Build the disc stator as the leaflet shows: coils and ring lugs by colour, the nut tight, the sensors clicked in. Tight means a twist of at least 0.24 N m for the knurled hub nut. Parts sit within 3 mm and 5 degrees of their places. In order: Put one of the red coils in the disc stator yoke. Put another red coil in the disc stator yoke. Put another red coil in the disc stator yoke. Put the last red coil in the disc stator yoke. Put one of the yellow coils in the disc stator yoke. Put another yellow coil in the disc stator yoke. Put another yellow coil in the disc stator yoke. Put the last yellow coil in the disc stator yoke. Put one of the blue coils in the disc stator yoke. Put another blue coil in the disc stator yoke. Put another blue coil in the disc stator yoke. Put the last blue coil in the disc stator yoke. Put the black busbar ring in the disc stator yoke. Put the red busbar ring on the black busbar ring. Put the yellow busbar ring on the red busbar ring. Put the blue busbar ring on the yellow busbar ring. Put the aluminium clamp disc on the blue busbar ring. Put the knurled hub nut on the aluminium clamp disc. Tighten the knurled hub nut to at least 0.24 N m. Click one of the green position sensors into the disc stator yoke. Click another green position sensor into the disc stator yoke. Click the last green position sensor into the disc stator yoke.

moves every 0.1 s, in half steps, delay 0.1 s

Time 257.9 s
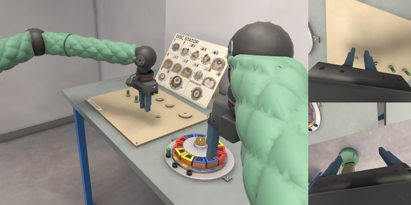C526 R538583345500600500557500418110e512565227 L491631502500600500438500579028e370572540

L449498629502492500500e441506512
L451498629502492500500e451506509
L451496629500494500500e457508507
L449498629500494500500e464508506
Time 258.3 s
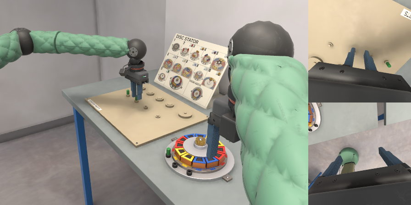C526 R538582345500600500557500418110e512565227 L480630532500600500433500575028e352573543

L451496629502492500500e470506504
L457500609502494500500e478508503
L469500578500496500500e492506499
L481496545
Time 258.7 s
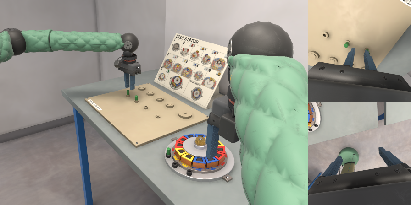C526 R538582345500600500557500418110e511564227 L471630557500600500430500572028e344573544

L493496518502498500500
hold
hold
hold
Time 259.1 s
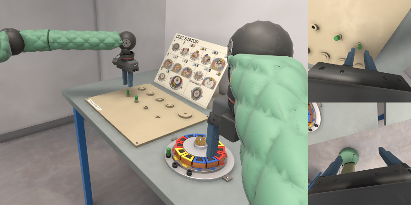C526 R538582345500600500557500418110e512566227 L470630561500600500429500571028e344573544

hold
hold
L498498498
L498498496
hold
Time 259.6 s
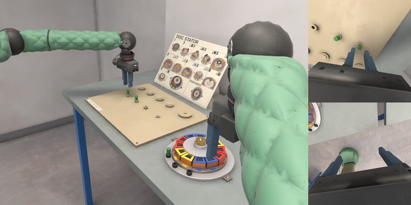C526 R538582345500600500557500418110e512566227 L470630561500600500429500571028e344573544

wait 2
L500498500
L500504502
L500520500
L498538500
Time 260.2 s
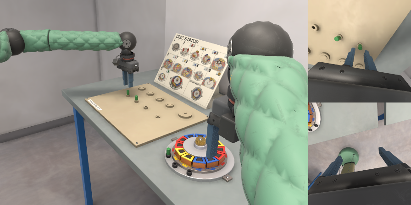C526 R538582345500600500557500418110e512566227 L470631561500600500429500571028e344574544

L498542500
L498534500
L498520500
L496510498500500500472
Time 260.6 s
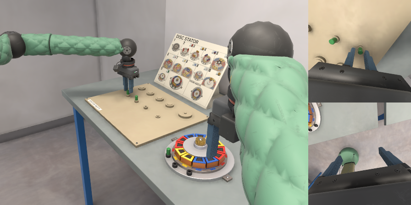C526 R538582345500600500557500418110e512566227 L470640561500600500429500571028e344577544

L498502498
hold
L498498500
hold
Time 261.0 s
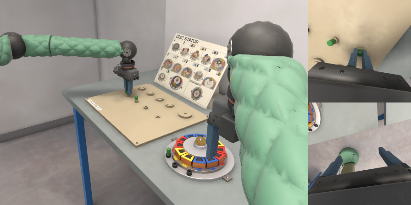C526 R537582345500600500557500418110e512566227 L470641561500600500429500571013e344578544

hold
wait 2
L500480498
L500462498e514488499
Re507500509 L500442494e512478497
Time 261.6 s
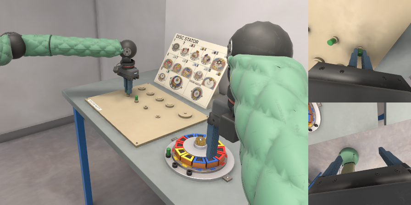C526 R538582345500600500557500418110e512565227 L470638561499600500429500571013e344576544

L503436484
L515458451
L530478416
L537498388e548498495
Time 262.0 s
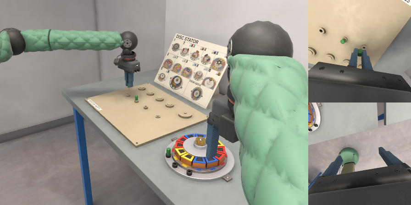C526 R537582345500600500557500418110e512566227 L474629551500600500429500571013e347573544

L544498375e557498494
L545496371e569496491
L545498369e571498489
L543498371e573502487
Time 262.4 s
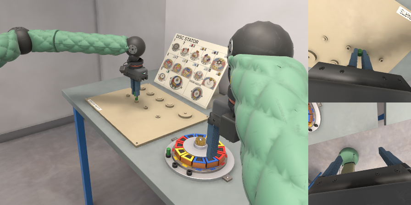C526 R538583345500600500557500418110e512566227 L483629524500600501429499571013e358572542

L544494373e581500483
L545498371e586500480
L545498369e590502476
L542498373e592504472
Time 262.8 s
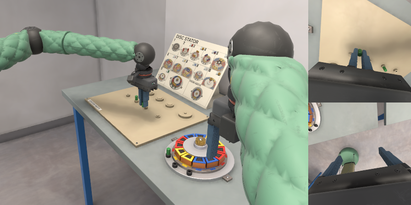C526 R538583345500600500557500418110e512566227 L493629497500600500429499571013e374570539

L545498369e594502468
L545498371e601500461
L542496373e599500456
L542496373e601502451
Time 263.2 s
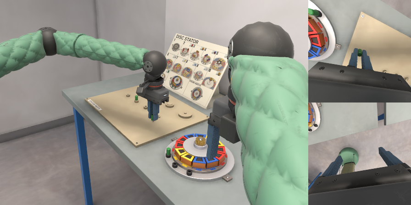C526 R538583345500600500557500418110e512566227 L503629470499600500429499571013e393569531

L545498371e604504445
L545498371e604506439
L543498371e601504434
L542498379e595504432
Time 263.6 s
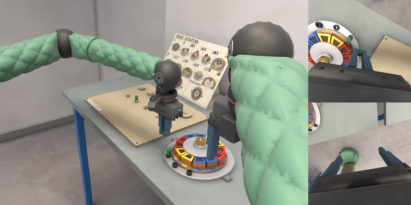C526 R538583345500600500557500418110e512566227 L513629443499600500429499571013e413569520

L537500388
L523518423
L510536465
L501538490
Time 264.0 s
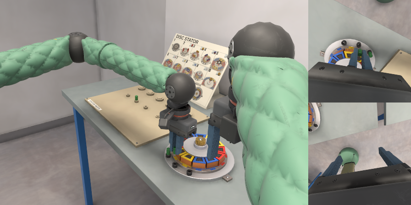C526 R538583345500600500557500418110e512566228 L519632426499600500429499571013e424569511

L498528500
L498514502
L498502500
hold
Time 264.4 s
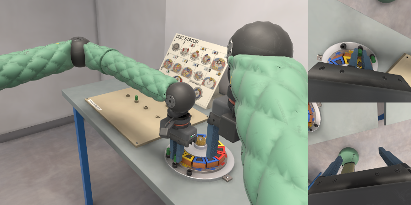C526 R538582345500600500557500418110e512566227 L520638426500600500429500571013e426574510

hold
hold
hold
L496498502
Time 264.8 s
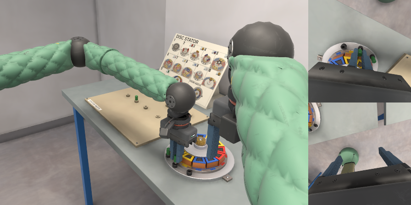C526 R538582345500600500557500418110e512566228 L520638426500600500429500571013e426574510

L496496504
hold
L496496502
hold
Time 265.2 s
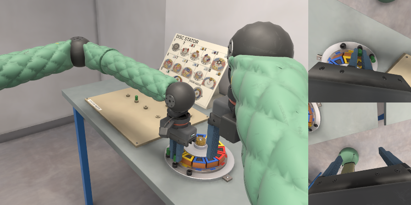C526 R538582345500600500557500418110e512566228 L519638426500600500429500571013e425574510

hold
L498498500
L496500500
L496502500
L496504500
L498508500
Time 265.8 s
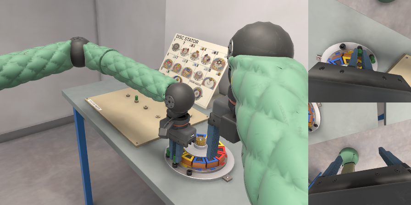C526 R538582345500600500557500418110e512566228 L519638426500600500429500571013e425574510

L498508500
L496510500e509504493
L496508500e506504494
L496506500e506510494
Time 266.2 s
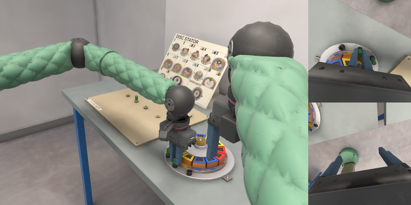C526 R538583345500600500557500418110e512566228 L519640426500600500429500571013e425574510

L496512500
L496516500
L498520500
L496520500
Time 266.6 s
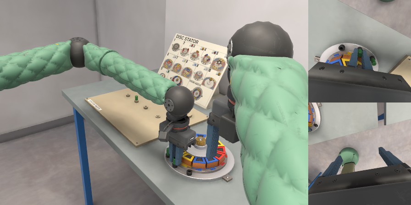C526 R537582345500600500557500418110e512566228 L519641426500600500429500571013e425574510

L496520500
hold
hold
hold
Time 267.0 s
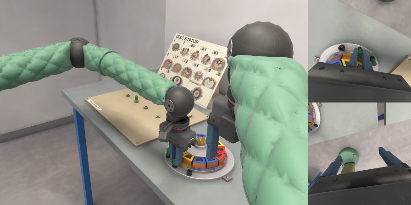C526 R538582345500600500557500418110e512566228 L519641426500600500429500571013e425575510

L496514500
L496510500
L496506500
L496502500
L496496500
L496494500
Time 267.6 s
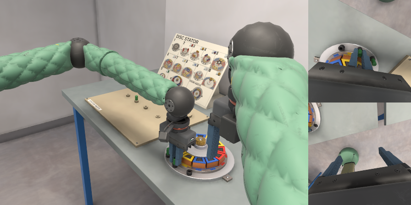C526 R538583345500600500557500418110e512566228 L519641426500600500429500571013e425575510

L496492500
hold
hold
L496496500
hold
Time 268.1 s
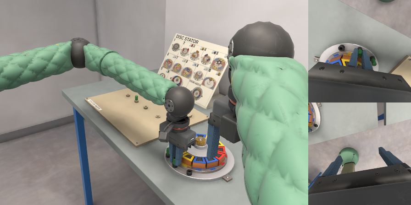C526 R538582345500600500557500418110e512566228 L519641426500600500429500571013e425575510

hold
hold
L496496500500500500510
L496496500500500500508
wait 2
L498490502
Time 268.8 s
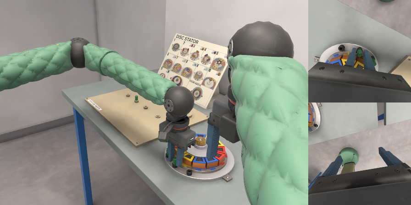C526 R538582345500600500557500418110e512566228 L519641426500600500429500571023e425575510

L498474502
L498456500
L496448500
L493454516500500500507
